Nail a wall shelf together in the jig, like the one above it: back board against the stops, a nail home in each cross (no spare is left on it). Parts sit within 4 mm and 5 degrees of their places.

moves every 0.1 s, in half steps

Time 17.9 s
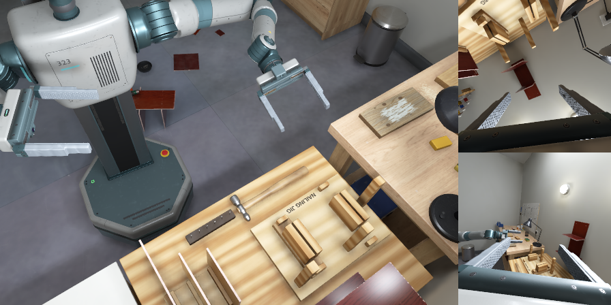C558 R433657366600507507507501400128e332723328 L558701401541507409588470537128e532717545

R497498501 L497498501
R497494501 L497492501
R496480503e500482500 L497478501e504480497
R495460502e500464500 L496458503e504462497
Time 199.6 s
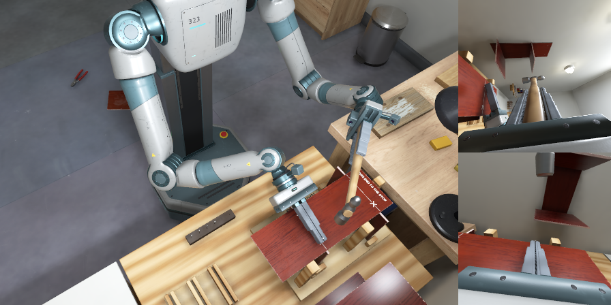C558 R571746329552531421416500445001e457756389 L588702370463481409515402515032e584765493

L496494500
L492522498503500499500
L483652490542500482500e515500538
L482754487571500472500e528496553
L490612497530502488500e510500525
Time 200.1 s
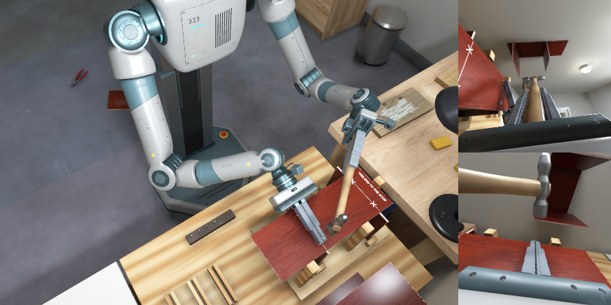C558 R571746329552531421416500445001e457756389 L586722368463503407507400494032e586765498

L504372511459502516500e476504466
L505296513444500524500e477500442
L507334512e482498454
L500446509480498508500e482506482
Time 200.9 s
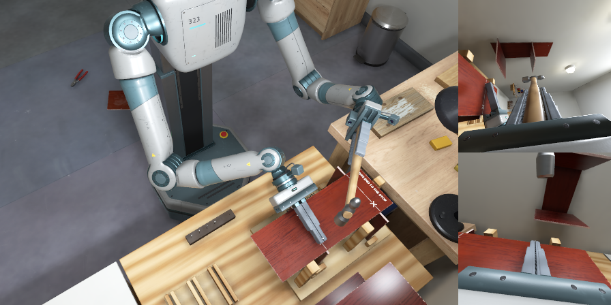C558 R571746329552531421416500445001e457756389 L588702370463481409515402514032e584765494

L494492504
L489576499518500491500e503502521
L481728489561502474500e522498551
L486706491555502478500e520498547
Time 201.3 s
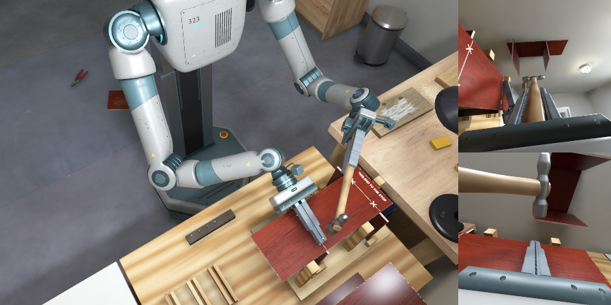C558 R571746329552531421416500445001e457756389 L586722368463503407507400494032e585765497

L497484505491502505500e492504494
L506306514442500523500e469506449
L506302514447498519500e481498447
Le480502468
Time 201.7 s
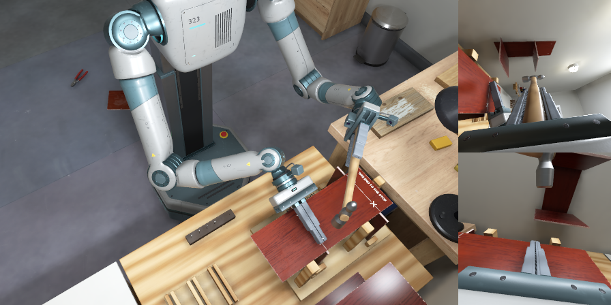C558 R571746329552532421416500445001e457756389 L587703370463482409514402513032e584765495

hold
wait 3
R497498501500500500500
hold
hold
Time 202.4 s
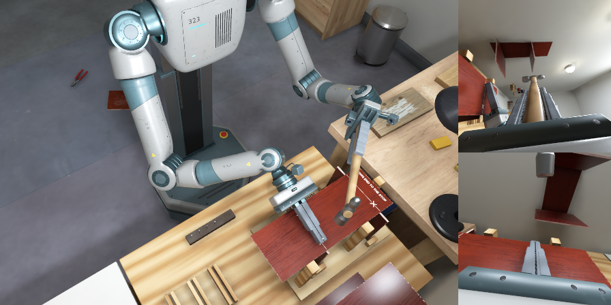C558 R571746329552531421416500445001e457756389 L587702370463481409515402515032e584765494

hold
R497498501500500500513
hold
R497500501
R499500502502500501500
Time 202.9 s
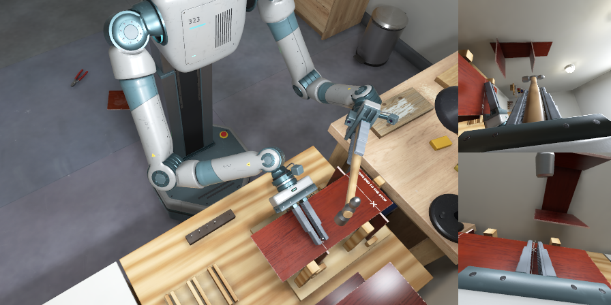C558 R571746329552531421416500445014e457756389 L587702370463481409515402515032e584765494

hold
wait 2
R497498501
L497492501
R495492506
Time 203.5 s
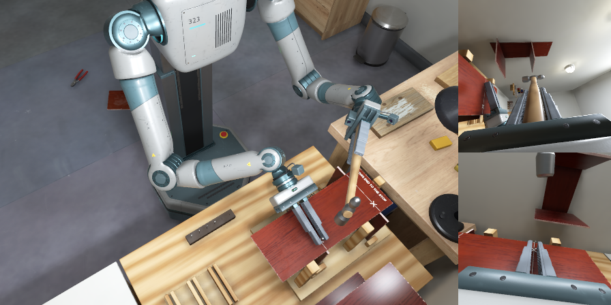C558 R572746329552532421416500445014e457756389 L587702370463481409515402515032e584765494

R490484511
R481480526
R472480540
R469486545
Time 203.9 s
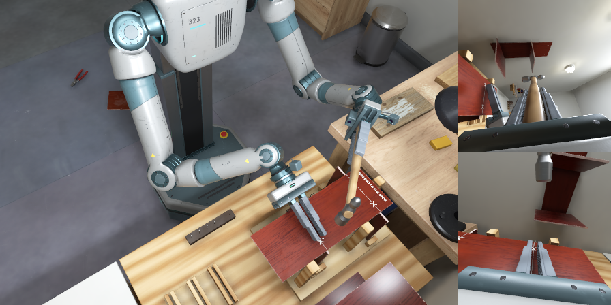C558 R570744332552532421416500445014e456756389 L587702370463481409515402515032e584765494

R473490538
R482494524
hold
hold
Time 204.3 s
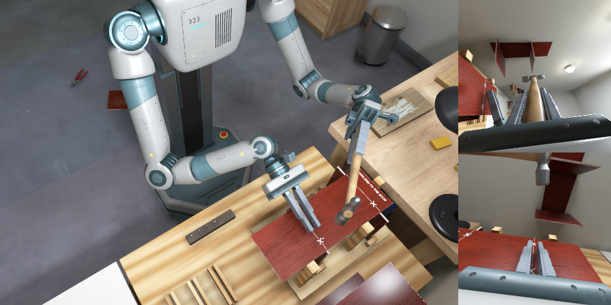C558 R566743337552532421416500445014e454758391 L587702370463481409515402515032e584765494

hold
R496498503
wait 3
R497496501
hold
hold
R497494501
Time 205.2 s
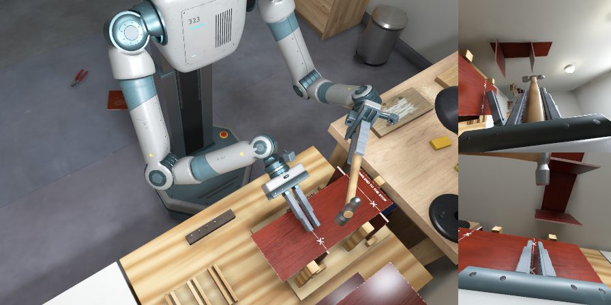C558 R566743338552532421416500445014e454758391 L587702370463481409515402515032e584765494

R496492505
R493484510
R482478524
R463476549
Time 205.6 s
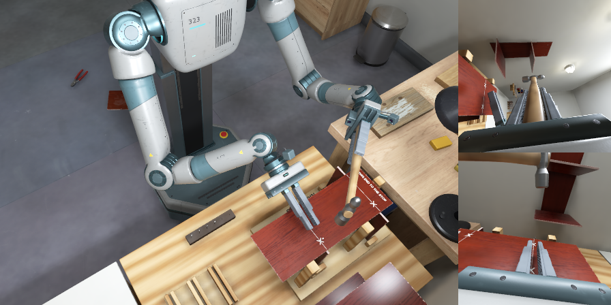C558 R565741339552532421416500445014e454758391 L587702370463481409515402515032e584765494

R438480568e469524523
R412488577
R390492576
R379498573
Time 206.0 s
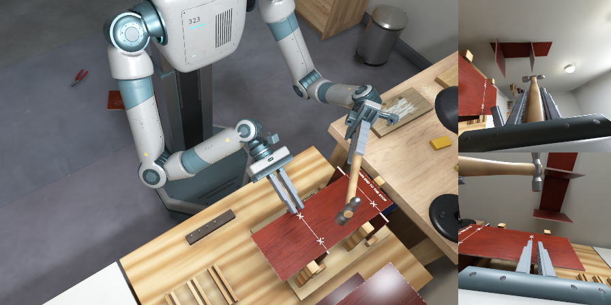C558 R555739349552532421417500445014e446762395 L587702370463481409515402515032e584765494

R372504567
R370514562498502499500
R371526556498502499504
R374544546
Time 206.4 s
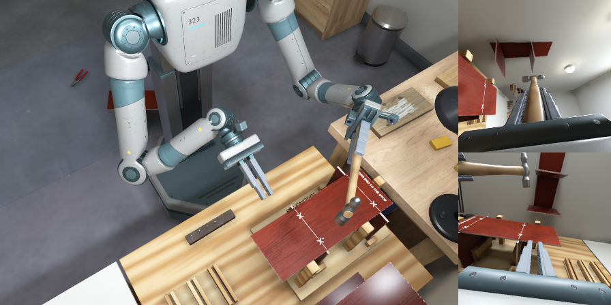C558 R532741361552532421417500445018e427766400 L587702370463481409515402515032e584765494

R377560534496502498500e337502553
R385578522e327490555
R391590514495500497500
R396596508
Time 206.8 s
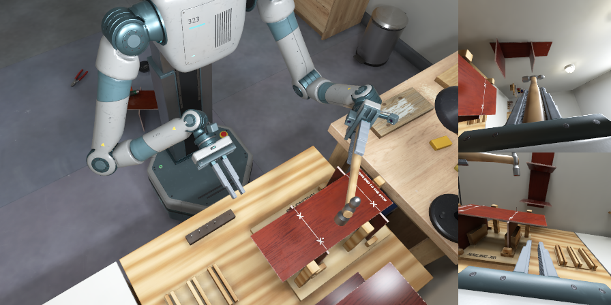C558 R512753366552530420416500445018e400765409 L587702370463481409515402515032e584765494

R400600505495500497500
R403602504
R414604503497500496500
R438608499
